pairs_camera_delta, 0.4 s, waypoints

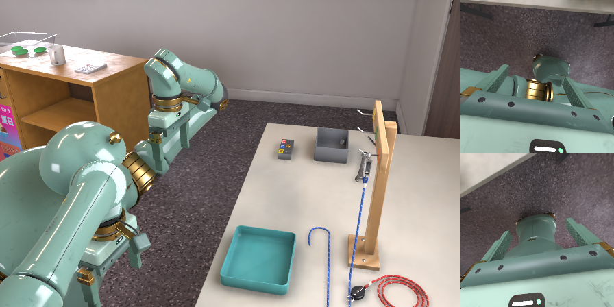R -206 234 793, 2 88 48, -40 45 -80, 110. L -138 0 1056, 2 88 48, -39 45 -80, 110. Camera 671, -2 -88 -48

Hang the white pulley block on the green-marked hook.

R: position x=+0 y=+1 z=+0 rotation rx=+0.0 ry=+0.0 rz=+0.1 | L: position x=+37 y=+1 z=-32 rotation rx=-1.0 ry=+1.2 rz=-3.6 grip=-17
